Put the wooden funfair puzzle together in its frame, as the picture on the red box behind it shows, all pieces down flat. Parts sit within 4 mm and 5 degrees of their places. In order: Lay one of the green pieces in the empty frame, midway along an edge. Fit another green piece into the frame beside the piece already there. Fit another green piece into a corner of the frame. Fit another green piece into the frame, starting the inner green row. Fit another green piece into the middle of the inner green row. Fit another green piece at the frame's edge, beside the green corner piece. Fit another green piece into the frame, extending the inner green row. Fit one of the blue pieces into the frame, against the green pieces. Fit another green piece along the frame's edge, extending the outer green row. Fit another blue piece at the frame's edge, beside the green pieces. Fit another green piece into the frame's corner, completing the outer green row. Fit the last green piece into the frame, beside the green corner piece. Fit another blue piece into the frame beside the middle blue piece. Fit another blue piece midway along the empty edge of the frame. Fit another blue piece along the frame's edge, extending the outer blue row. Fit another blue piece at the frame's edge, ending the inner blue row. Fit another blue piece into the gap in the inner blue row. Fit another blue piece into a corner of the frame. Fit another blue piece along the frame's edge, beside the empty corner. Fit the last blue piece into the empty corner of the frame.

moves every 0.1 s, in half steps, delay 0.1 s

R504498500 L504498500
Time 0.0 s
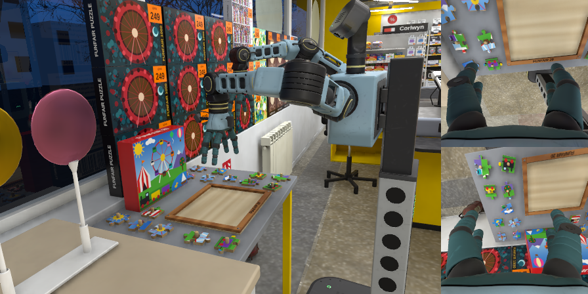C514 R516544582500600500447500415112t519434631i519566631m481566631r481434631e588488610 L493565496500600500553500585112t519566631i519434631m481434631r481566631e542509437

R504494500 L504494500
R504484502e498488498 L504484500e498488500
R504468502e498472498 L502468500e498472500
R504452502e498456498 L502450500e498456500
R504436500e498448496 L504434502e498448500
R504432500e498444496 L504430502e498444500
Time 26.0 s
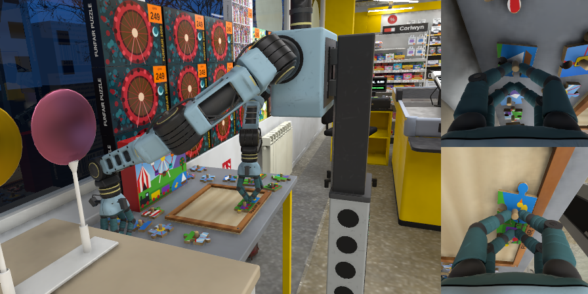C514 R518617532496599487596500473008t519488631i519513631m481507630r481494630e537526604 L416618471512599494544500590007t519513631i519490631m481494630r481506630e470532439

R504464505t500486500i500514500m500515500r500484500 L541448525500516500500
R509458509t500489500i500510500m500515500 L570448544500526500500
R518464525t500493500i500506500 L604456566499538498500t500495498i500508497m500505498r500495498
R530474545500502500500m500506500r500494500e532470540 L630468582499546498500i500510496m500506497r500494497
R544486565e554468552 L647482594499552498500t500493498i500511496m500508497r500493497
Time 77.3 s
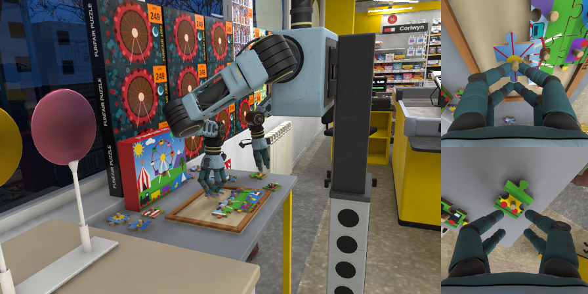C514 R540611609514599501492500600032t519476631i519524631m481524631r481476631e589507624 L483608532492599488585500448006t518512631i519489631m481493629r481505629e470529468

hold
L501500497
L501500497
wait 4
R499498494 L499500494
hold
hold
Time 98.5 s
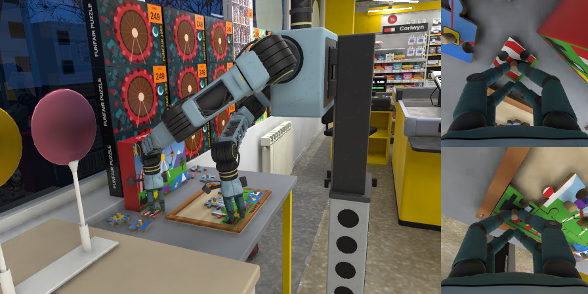C514 R504617497514599503482500598007t519489630i519512631m481504630r481493630e524538562 L434619523505600501482500598008t518511631i519487632m481493632r481507632e470532465

Rt500506498i500490496m500491496r500508496
Rt500502500i500496499m500497499r500503499 Li500515494m500511495
R502496499t500499500i500501500m500501500r500499500 Lm500511495
R502486499t500497500i500503500m500503500r500497500
R501476502t500495500i500505500m500505500r500495500 L503498501
R499464507t500486500i500513499m500517500r500486500 L503492501
R498458519500502500500t500490500i500510500m500517500 L504484500500502500500
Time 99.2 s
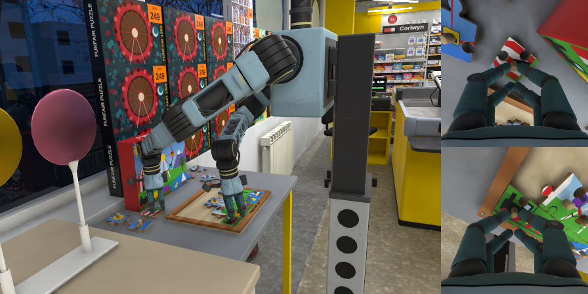C514 R504615497514599503482500598015t519485631i519516631m481508631r481489631e524538562 L434619523505600501482500598006t518510631i519488631m481494630r481505630e470532465

R493464545500504500500i500507500r500489500 L509468496500506500500
R488472577500508500500 L520454491500514500500
R479486614500512500500 L545448479500534500500
R475492643500514500500 L579448465500560500500
R470496660500516500500 L615458448500590500500
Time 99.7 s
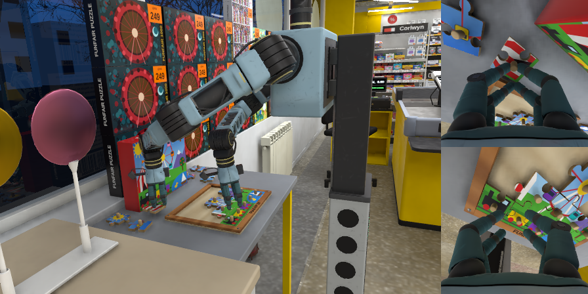C514 R501609509513599502486500599032t519476631i519524631m481523631r481476631e523535573 L437612521505600500492500600006t518510631i519488631m481494630r481505630e468530459

R470498669500518500500 L641470433499612498500
R469500672500518500500 L656482424499626498500
R469500672502518499500 L662492421499632498500
R469498672502518499500 L659496425498632496500
R467498673502518499500 L650500429498626496500
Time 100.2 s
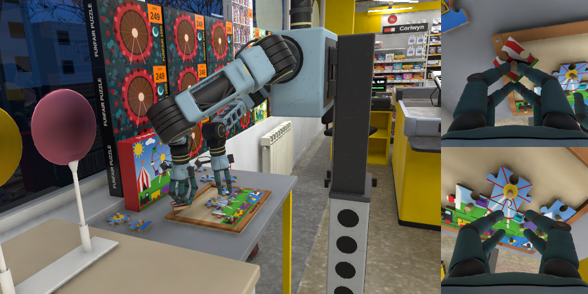C514 R494609541514599500498500600032t519476631i519524631m481524631r481476631e532529596 L464607509502600497563501578006t518510631i519488631m481494630r481505630e466526440

R467498673500518500500 L629502441498610496500
R467498673501518502500 L606504452499590498500
R467500673501518502500 L573506468499562498500
R467500673503516501500 L545506479499538498500
R467498668502516499500 L522508490499520498500
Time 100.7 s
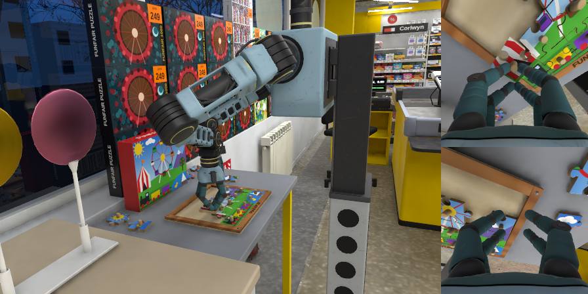C514 R488609575514599498510501600032t519476631i519524631m481524631r481476631e541523609 L485608499500600496597501524006t518510631i519488631m481494630r481505630e468525432

R470498660502516499500 L509508496
R474500636500514500500
R482504611501512502500
R489510574
R495514545
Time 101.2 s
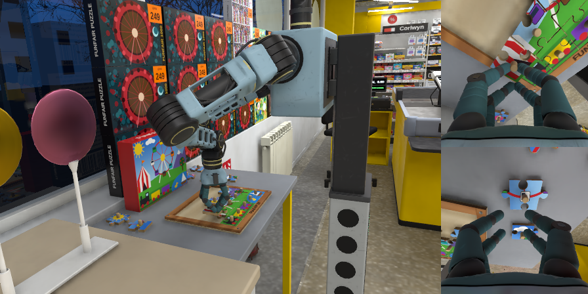C514 R482609603514599496520501598032t519476631i519524631m481524631r481476631e544521611 L487609498501600495598500518006t518510631i519488631m481494630r481505630e468525432

R497514521503502501500
R499510507
R500506500
hold
hold
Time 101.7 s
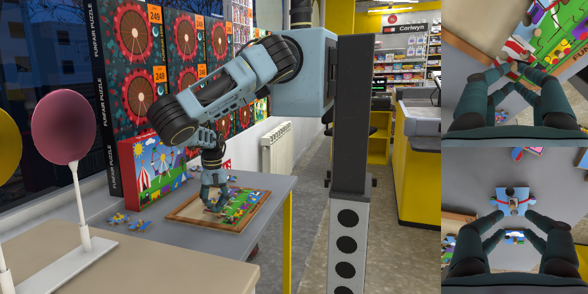C514 R481612607513599497521500598032t519476631i519524631m481524631r481476631e543522610 L487609498501600495598500519006t518510631i519488631m481494630r481505630e468525432

hold
hold
hold
L501500497
R501498497
hold
L501500497
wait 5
R501510497t500504500i500495500m500495500r500504500 L503512496
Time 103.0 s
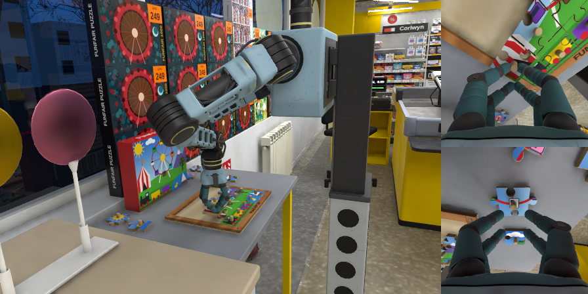C514 R481612607513599497521500598032t519476631i519524631m481524631r481476631e542522610 L487609498501600495598500519006t518510631i519488631m481494630r481505630e468525432

R498522496 L505524496
R498532496t500504500i500495500r500504500 L505532496
R498532496t500504500i500495500m500496500r500504500 L504528498
R499526498t500504500i500495500m500496500r500504500 L502524499
R502516499t500504500i500495500m500496500r500504500 L502520499
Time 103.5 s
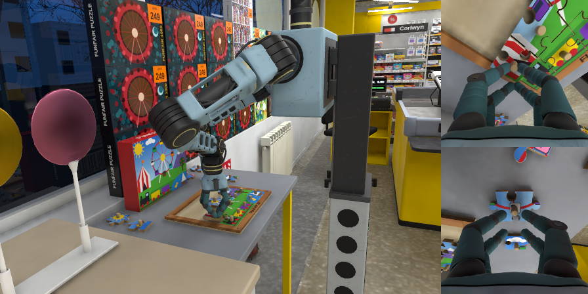C514 R481616606514599497521500598021t519481631i519518631m481518631r481481631e541524608 L487614497501600495598500519006t518510631i519488631m481494630r481505630e469527432

Rt500504500i500495500m500496500r500504500 L502518499
R502502499t500504500i500495500m500496500r500504500 L502514499
Rt500504500i500495500m500496500r500504500 L502510499
Rt500504500i500495500m500496500r500504500 L502506499
Rt500499500i500500499m500496500r500504500
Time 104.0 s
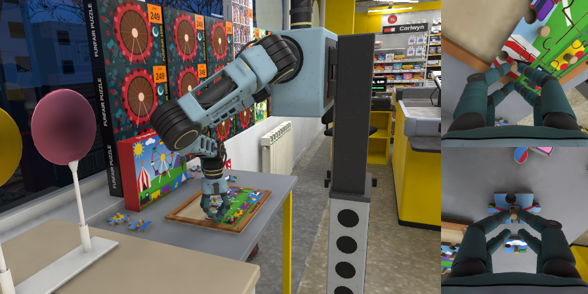C514 R481618607513599497521500598009t519486631i519512631m481513631r481486631e540526607 L487617497501600495598500519006t518510631i519488631m481494630r481505630e469529433

Rt500499500i500500499m500496500r500504500
Rm500496500r500501500
Rt500504499i500493498m500497499r500503499
Rt500508498i500489496m500493497r500507497
Rt500510496i500485494m500490495r500511495
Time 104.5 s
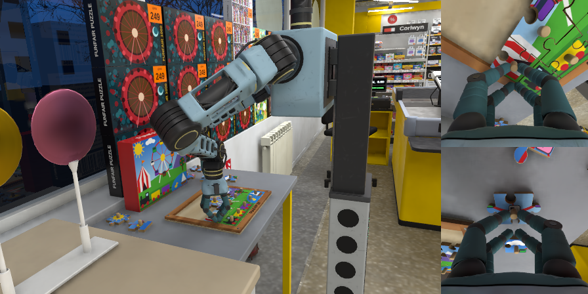C514 R480618607513599497521500598009t519486631i519511631m481508630r481490630e540526606 L487617497501600495598500519006t518510631i519488631m481494630r481505630e469529433

Lt500493497i500512495m500508496r500492496
R502492499i500486494 Lt500498499i500504499m500503499r500497499
R503484496 L502496499t500501500i500499500m500499500r500501500
R503468492500504500500 L502488499t500503500i500497500m500497500r500503500
R501456479500510500500 L499476498t500505500i500495500m500495500r500505500
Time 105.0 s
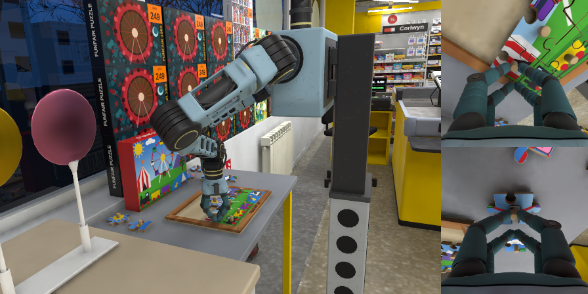C514 R481617606513599497521500598007t519488630i519511631m481505629r481493629e540525607 L487617497501600495598500519009t518512632i519486632m481493631r481507631e469529433

R501448451500528500500 L495464498t500514499i500486499m500485500r500516500
R502448415500548500500 L486458498500498500500t500512499i500489499m500485500
R502460373500570500500 L462462498498498501500t500508499i500493499
R501472343499588498500 L435472498497498499500t500502500i500499500m500494500r500506500
R498484324497600499500 L400484494496496500500
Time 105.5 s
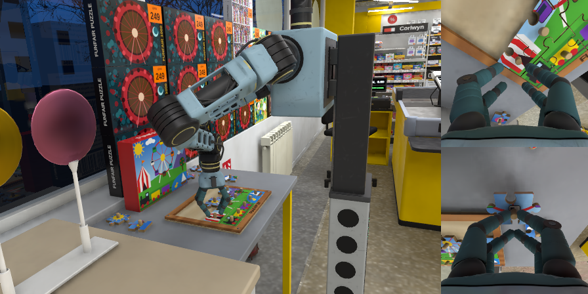C514 R480608593512599494546500589007t519488630i519511631m481505629r481493629e543522610 L484611497501600495598500519033t518525630i519475631m481478631r481522631e468526431

R497492316497606499500 L376492495495496498500
R496496314498608501500 L360494494493496499500
R495498316498608501500 L353496494493496499500
R494498319498608501500 L351496493494496501500
R493498322498608501500 L351496493496494500500
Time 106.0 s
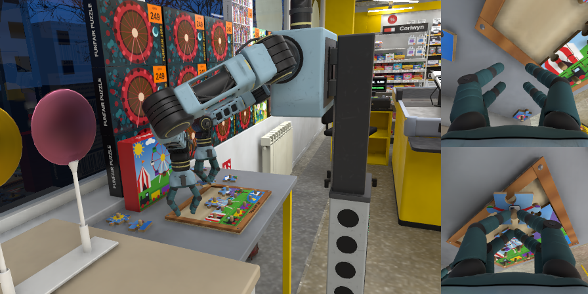C514 R479607557505599488592500538007t519488630i519511631m481505629r481493629e538527604 L459609496503600491598499522032t518524631i519476631m481477631r481523631e466521432

R493498326497606499500 L353496493496496500500
R493498335498602501500 L362496495496496500500
R495500359498588501500 L380500495496496502500
R498502388498572501500 L405502496496496502500
R500502425498548501500 L437508497
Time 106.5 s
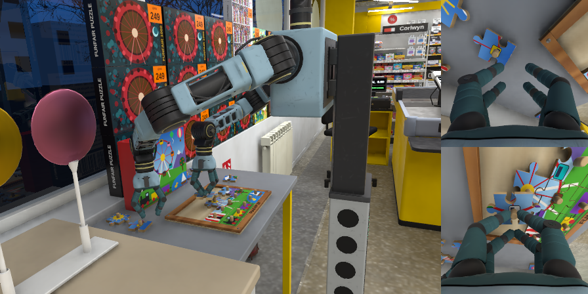C514 R477607526496599487596500473007t519488630i519511631m481505629r481493629e531535589 L432609495504599488597499525032t518524631i519476631m481477631r481523631e464520441

R503504454498530501500 L464512499
L485514501
R503504492500506500500 L494512501
hold
R503502501
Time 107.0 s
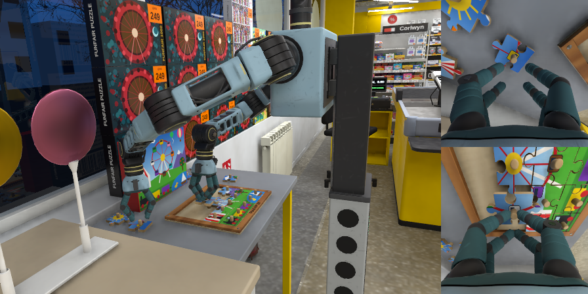C514 R477608518494599487590500457007t519488630i519511631m481505629r481493629e529538582 L425612495504599487597499526032t518524631i519476631m481477631r481523631e464522447

L503500501
hold
R503500501
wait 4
R502498504 L504496503
hold
hold
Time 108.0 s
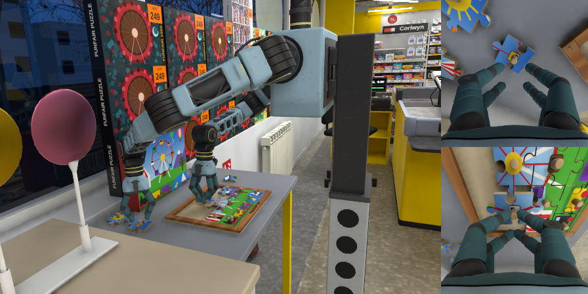C514 R477609518494599488590500457007t519488630i519511631m481505629r481493629e529538581 L425612495504599487597500526032t518524631i519476631m481477631r481523631e464522447

hold
Rt500508497i500485493
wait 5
R507512501 L503512496t500496500i500505500m500504500r500496500
R510526502500498500500 L502524495
R508532503 L502534495t500495500i500505500r500496500
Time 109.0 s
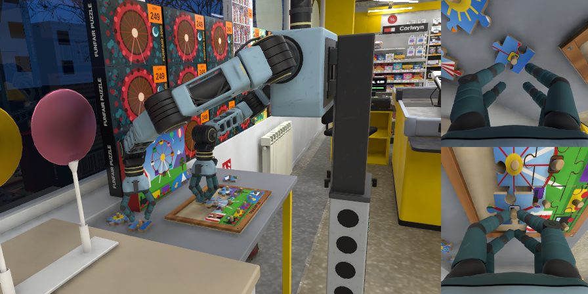C514 R477609518494599488590500457007t519488631i519511631m481505629r481493629e529538581 L425613495504599487597500526029t518523631i519478631m481478631r481522631e464522447

R505530502 L501532497t500496500i500505500m500504500r500496500
R503524501 L502526499t500496500i500505500m500504500r500496500
R503520501 L503516501t500496500i500505500r500496500
R503516501 L503508501t500496500i500505500m500504500r500496500
R503514501 Lt500496500i500505500m500504500r500496500
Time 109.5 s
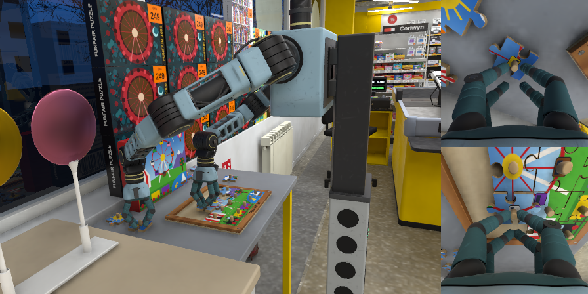C514 R477615518494599487590500457007t519488631i519511631m481505629r481493629e530539580 L425618494504599487597500526015t518516631i519485631m481483631r481516631e465525450

R503510501 Lt500496500i500505500r500496500
R502506499 Lt500496500i500505500m500504500r500496500
Lt500501500i500506500m500504500r500496500
Lt500501500i500501500r500496501
R503500501 Li500500499m500504500r500496500
